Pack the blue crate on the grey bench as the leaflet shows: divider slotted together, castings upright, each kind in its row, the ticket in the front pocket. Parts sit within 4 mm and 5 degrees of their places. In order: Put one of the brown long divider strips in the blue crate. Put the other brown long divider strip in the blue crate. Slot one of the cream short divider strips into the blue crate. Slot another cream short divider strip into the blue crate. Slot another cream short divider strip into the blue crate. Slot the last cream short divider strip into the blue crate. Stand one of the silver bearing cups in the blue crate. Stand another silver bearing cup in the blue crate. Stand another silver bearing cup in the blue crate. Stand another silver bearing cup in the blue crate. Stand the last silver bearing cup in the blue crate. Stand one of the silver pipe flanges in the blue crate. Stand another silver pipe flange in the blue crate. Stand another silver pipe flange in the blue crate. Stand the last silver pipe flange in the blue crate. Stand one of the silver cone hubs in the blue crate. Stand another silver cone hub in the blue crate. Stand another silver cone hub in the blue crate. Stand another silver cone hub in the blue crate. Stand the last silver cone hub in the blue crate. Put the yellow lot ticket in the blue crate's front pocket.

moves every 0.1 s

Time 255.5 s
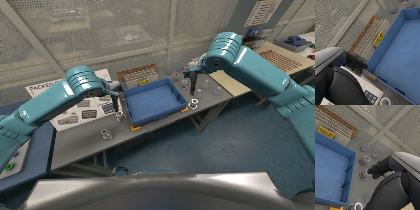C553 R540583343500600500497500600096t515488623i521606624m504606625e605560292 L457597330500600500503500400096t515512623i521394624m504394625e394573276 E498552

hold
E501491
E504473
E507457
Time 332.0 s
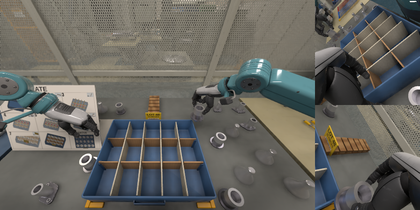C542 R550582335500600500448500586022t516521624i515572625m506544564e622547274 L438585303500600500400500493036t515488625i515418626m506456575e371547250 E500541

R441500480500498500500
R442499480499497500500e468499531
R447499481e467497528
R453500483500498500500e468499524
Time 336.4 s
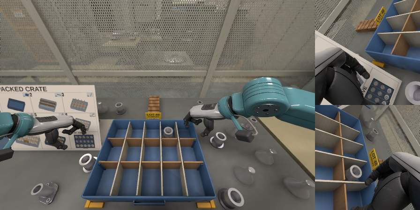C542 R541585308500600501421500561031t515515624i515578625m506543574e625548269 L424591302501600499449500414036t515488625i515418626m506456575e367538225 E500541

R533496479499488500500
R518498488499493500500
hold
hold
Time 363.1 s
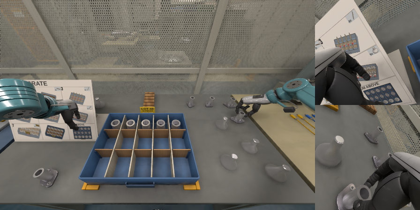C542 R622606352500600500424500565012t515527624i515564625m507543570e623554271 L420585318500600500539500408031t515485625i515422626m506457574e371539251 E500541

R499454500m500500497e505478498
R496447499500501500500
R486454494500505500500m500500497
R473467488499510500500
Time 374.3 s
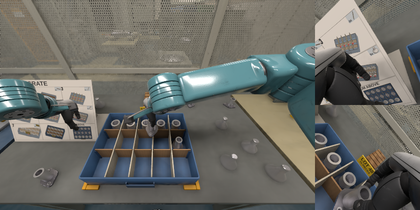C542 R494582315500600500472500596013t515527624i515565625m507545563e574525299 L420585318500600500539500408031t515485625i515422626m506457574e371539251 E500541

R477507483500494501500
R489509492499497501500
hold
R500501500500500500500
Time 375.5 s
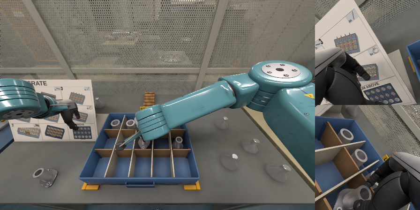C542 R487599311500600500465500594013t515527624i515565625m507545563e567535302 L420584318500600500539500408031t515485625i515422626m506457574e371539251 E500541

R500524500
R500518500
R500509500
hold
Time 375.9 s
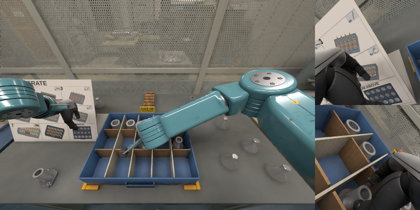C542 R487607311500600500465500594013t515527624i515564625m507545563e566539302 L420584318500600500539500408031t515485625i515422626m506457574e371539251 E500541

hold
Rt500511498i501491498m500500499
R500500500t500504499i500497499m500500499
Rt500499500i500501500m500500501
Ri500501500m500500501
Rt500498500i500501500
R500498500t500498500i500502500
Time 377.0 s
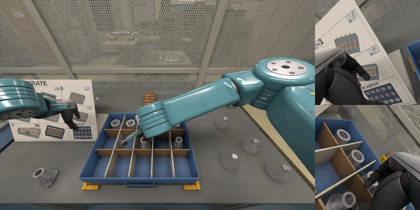C542 R489594313500600500466500594020t515522624i515571625m507544566e568532301 L420585318500600500539500408031t515485625i515422626m506457574e371540251 E500541

R523472525500504500500i500501500m499499507
R535488538500506500500m499500505
R543496545500507500500m500500502
R545500547500507500500m500500502e535501491
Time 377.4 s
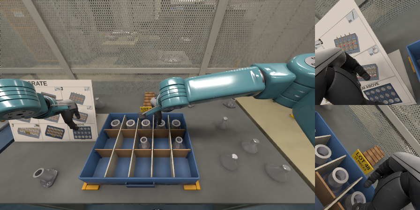C542 R505588329500600500475500597021t515522624i515572625m506543572e582529298 L420585318500600500539500408031t515485625i515422626m506457574e371539251 E500541

R545500547500508500500m500500502
R545500547500508500500
R545500547500508500500
R545500548501508500500
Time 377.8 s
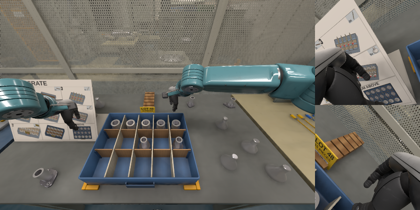C542 R524588349500600499486501599021t515522624i515572625m506543574e593531295 L420584318500600500539500408031t515485625i515422626m506457574e371539251 E500541

R545500548501507500500e510503496
R545500547501507500500
R544499547501508500500
R545501547500508500500
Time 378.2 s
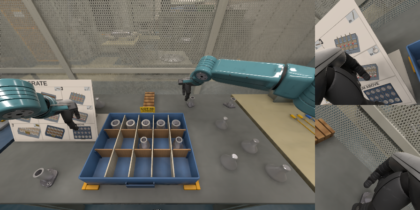C542 R544588370499600499497501600021t515522624i515572625m506543574e597533294 L420584318500600500539500408031t515485625i515422626m506457574e371539251 E500541

R544500548501508499500
R542502546501507499500
R533511535501505500500
R522521523501504500500
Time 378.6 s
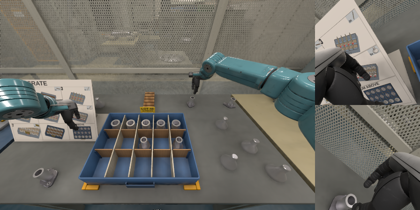C542 R559590386500600499506501600021t515522624i515572625m506543574e591538296 L420585318500600500539500408031t515485625i515422626m506457574e371539251 E500541

R510526512e490512504
R501525504
R499515500
R499505500
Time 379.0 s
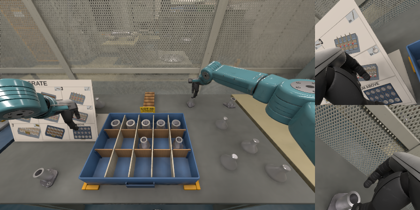C542 R562600389500600500508500600021t515522624i515572625m506543574e588542298 L420585318500600500539500408031t515485625i515422626m506457574e371539251 E500541

R500501500
hold
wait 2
R499500500
hold
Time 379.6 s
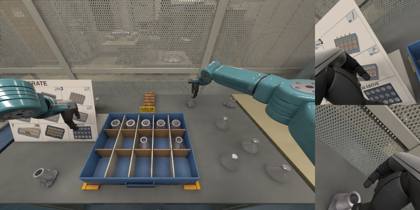C542 R562600389500600500508500600021t515522624i515572625m506543574e588543298 L420585318500600500539500408031t515485625i515422626m506457574e371539251 E500541

hold
hold
R500510500t500497500i500503500
R500520500
R500521500
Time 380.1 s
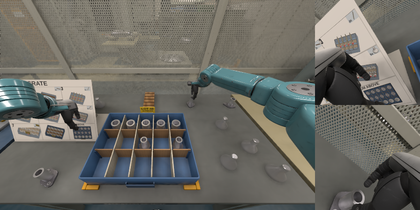C542 R561604389500600500508500600024t514520624i515574625m506543574e588545298 L420585318500600500539500408031t515485625i515422626m506457574e371539251 E500541

R501516500
R501509500
Rt501500500
hold
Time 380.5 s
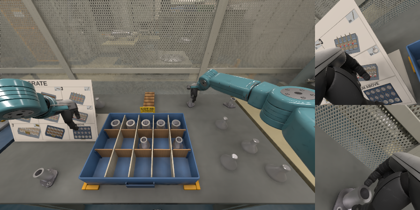C542 R562609389500600500508500600025t514519624i515575625m506543574e587547298 L420585318500600500539500408031t515485625i515422626m506457574e371539251 E500541

hold
Rt500505500i500494500
hold
Rt500505500i500494500
Rt500504500i500494500
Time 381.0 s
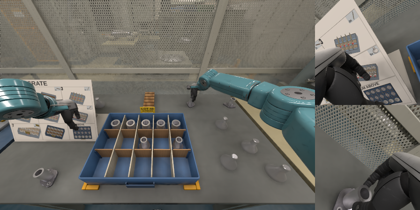C542 R562609389500600500508500600018t515524624i515569626m506543574e587547298 L420585318500600500539500408031t515485625i515422626m506457574e371539251 E500541

Rt500504500i500494500
Rt500504500i500494500
Rt500501500i500498500
Rt500505499i501493498m500500499
Rt501510497i502489496m500500497
Rt501513496i502486495
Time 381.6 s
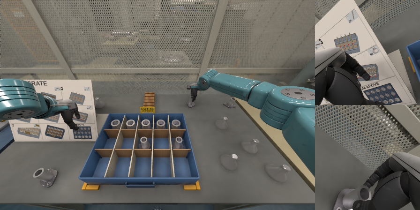C542 R562609389500600500508500600012t515526624i516564625m506543572e587547298 L420585318500600500539500408031t515485625i515422626m506457574e371539251 E500541

R499491500i502488496m500500497
R499476500t501514497i502487497m500500497
R499459500m500500497
R499447499m500500497e503473500
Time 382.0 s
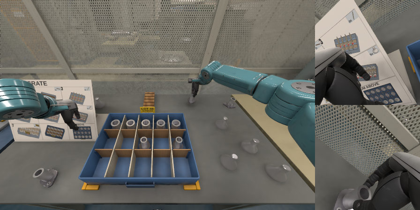C542 R561596389500600500508500600012t515527624i516564626m506543569e588543298 L420585318500600500539500408031t515485625i515422626m506457574e371539251 E500541

R492448493500499500500e505469497
R481460484500498500500m500500497e508475495
R468476474499496500500e509483494
R458490465499494500500m500500497e508488495
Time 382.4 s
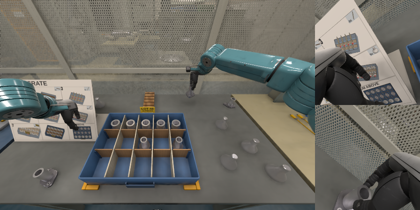C542 R554582382500600500505500600012t515527624i516564626m506543566e592532296 L420585318500600500539500408031t515485625i515422626m506457574e371539251 E500541

R452498460499494500500e505491496
R450500458500494500500e499491499
R449500458500493500500m500501499
R449500458499493500500
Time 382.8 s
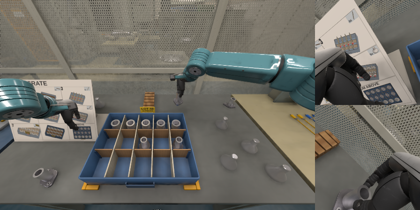C542 R530581362500600501494499600012t515527624i516564626m506544563e592528295 L420585318500600500539500408031t515485625i515422626m506457574e371539251 E500541

R450500458499493500500
R450500458499493500500e480494506
R450500458499494500500e475491506
R450500458499494500500e472492506
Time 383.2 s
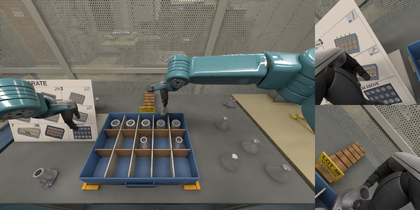C542 R508582344501600500484500599012t515527624i516564626m506544563e583526297 L420585318500600500539500408031t515485625i515422626m506457574e371540251 E500541

R450500459499493500500e469495506
R450500459499493500500e465495505
R450499459500494500500
R450499458500493501500
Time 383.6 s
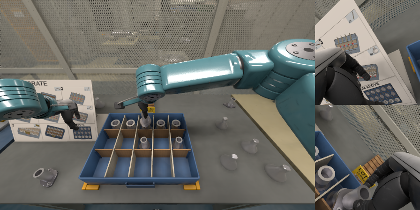C542 R486582326501600500474500597012t515527624i516564626m506544563e568523300 L420585318500600500539500408031t515485625i515422626m506457574e371539251 E500541

R452500460500493501500
R457500463499494500500
R466503471499496500500e468515500
R479509482500497500500e481527503
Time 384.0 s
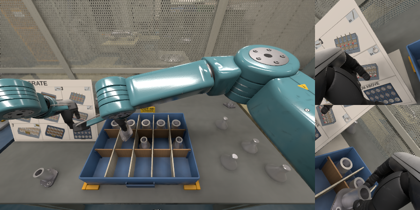C542 R470582312501600499467501594012t516527624i516564626m506544563e552526299 L421585318500600500539500408031t515485625i515422626m506457574e371539251 E500541

R491510493e492523503
R497504498e498509501
Re500501500
hold
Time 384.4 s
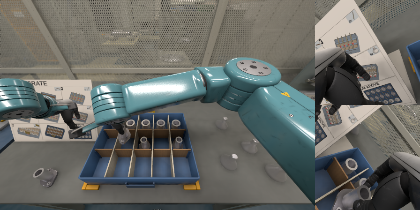C542 R468584311500600500466500594012t515527624i516564626m506544563e549532300 L420584318500600500539500408031t515485625i515422626m506457574e371539251 E500541

hold
R501512501
R501524501500500501500e500519502
R501530501e502534503
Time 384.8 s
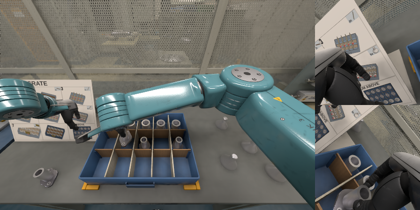C542 R468591311500600500466500594012t515527624i516564626m506544563e549535301 L420585318500600500539500408031t515485625i515422626m506457574e371539251 E500541

R500531501e501542501
R500531500e501542499
R500529499e500535497
R500524500e500528496
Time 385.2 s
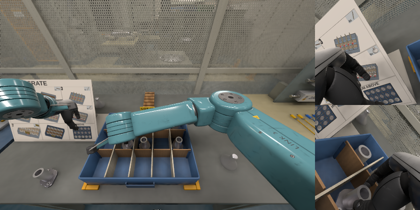C542 R468604311500600500466500594012t515527624i516564626m506544563e550552300 L420584318500600500539500408031t515485625i515422626m506457574e371539251 E500541

R500517500e500523496
R500509500e500514497
Rt502513497m500501499
R501502500
hold
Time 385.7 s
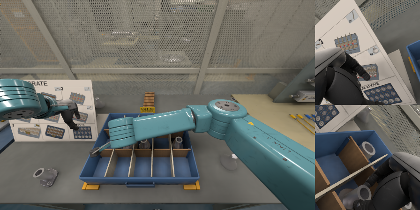C542 R468608311499600500466500594013t516527624i516564626m506545562e550559299 L420585318500600500539500408031t515485625i515422626m506457574e371539251 E500541

Rt502510498i501490497
Rt500503499i500497499
R500501500t500499500i500501500
Rt500499500i500501500
Rt500498500i500502500
Rt500498500i500502500
R500497500t500495500i500507500m500499502
R500485500t500497500i500505500m500498506
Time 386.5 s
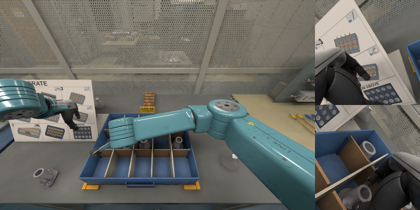C542 R468607311500600500466500594019t516523624i516569626m506545563e550559299 L420585318500600500539500408031t515485625i515422626m506457574e371539251 E500541

R501472500t500499500m500498507
R505462500m500499507e503477505
R513460500m500500506e511466506 L501500500500501500500
R529470500e527471506 L509501499500507500500
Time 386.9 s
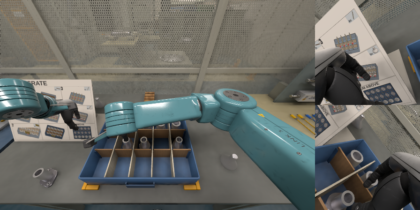C542 R471593311499600500466500594021t516522624i516572626m506543571e552549301 L421585318500600500539500408031t515485625i515422626m506457574e371539251 E500541

R545482500500499499500i500499500 L518503497500513500500
R556493501m500501501 L527505496500519500500
R560497501499498500500 L532505496500523500500
R562499500499498500500e565500488 L533505496500525500500
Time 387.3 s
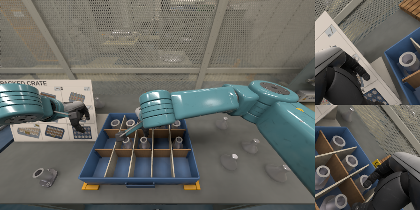C542 R493587311499600500464500593021t516522624i516571626m506544574e575546301 L431586316500600500513500401031t515485625i515422626m506457574e372540253 E500541

R562499500500498499500e565503482 L532505496500524500500
R562499501 L524509496500518500500
R562499501499499499500 L515512498500511500500
R561499501499498500500 L507508499500505500500
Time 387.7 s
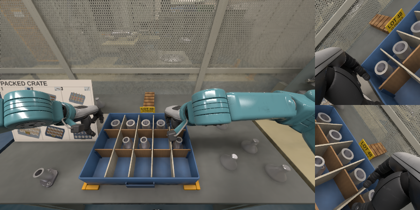C542 R520587312500600500462500593021t516522624i516571626m506544574e603547290 L441590315500600500486500401031t515485625i515422626m506457574e373541256 E500541

R561499500
R561499499500499499500
R561498498500498499500
R559498493
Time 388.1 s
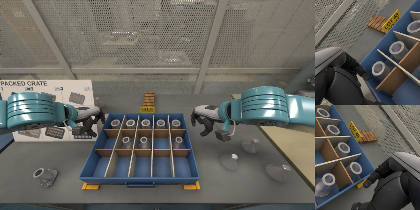C542 R543587311500600500460500592021t516522624i516571626m506544574e626546267 L442591315500600500485500401031t515485625i515422626m506457574e373541256 E500541

R558498486499498500500
R557498479499498500500
R556498475500498500500
R555498473500498499500
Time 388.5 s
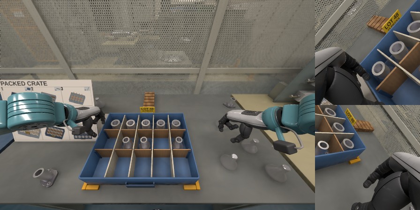C542 R571586303500600500457500590021t516522624i516571626m506544574e638542235 L442591315500600500485500401031t515485625i515422626m506457574e373541256 E500541

R555497474500498499500e499490426
R554497475500498500500e492496433
R550498476500498500500e488497444
R542499480499498499500
